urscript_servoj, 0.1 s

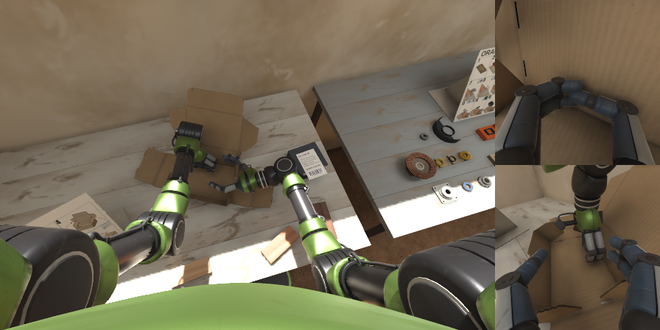R joints -16 0 77 78 -88 -2, 453 106 114, 39 88 -28, 91 -40 0, 91, tips 0 -54 145, 12 53 147, -12 53 147. L joints -3 13 72 -13 -86 -98, 514 162 0, -14 -44 -89, 15 87 -46, 0, tips 0 -2 124, 12 -2 128, -12 -4 127. Torso joints 737. Base. Camera 92 0 902, 44 1 -90, 2 -100 0
servoj([-0.2846, 0.0057, 1.3514, 1.3586, -1.5430, -0.0278]) # right
rq_move(72) # right
set_thumb([0.000, -0.054, 0.145]) # right
set_index([0.012, 0.053, 0.147]) # right
set_middle([-0.012, 0.053, 0.147]) # right
servoj([-0.0470, 0.2212, 1.2495, -0.2244, -1.4963, -1.7119]) # left
rq_move(255) # left
set_thumb([0.000, -0.002, 0.124]) # left
set_index([0.012, -0.002, 0.128]) # left
set_middle([-0.012, -0.004, 0.127]) # left
set_torso([0.737])
set_base([0.000, 0.000, 0.0000])

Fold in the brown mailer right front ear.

servoj([-0.2849, 0.0087, 1.3490, 1.3579, -1.5430, -0.0268]) # right
rq_move(0) # right
set_thumb([0.000, -0.087, 0.137]) # right
set_index([0.012, 0.082, 0.141]) # right
set_middle([-0.012, 0.082, 0.141]) # right
servoj([-0.0421, 0.2315, 1.2130, -0.2219, -1.4834, -1.7126]) # left
set_thumb([0.000, -0.007, 0.119]) # left
set_index([0.012, 0.007, 0.124]) # left
set_middle([-0.012, 0.007, 0.124]) # left
set_base([0.000, 0.000, 0.0001])
